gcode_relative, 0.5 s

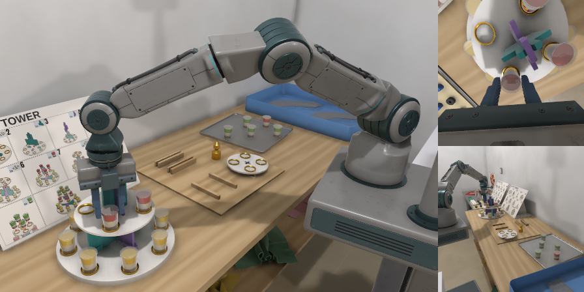R 533 467 146, 1 -1 -100, -60 -80 0, 37. Camera 30 962 630, 41 -81 -43, -88 -47 6

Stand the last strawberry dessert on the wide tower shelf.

G91 G1 X-0.6 Y-0.4 Z15.7 A0.0 B0.0 C0.0 S47.9
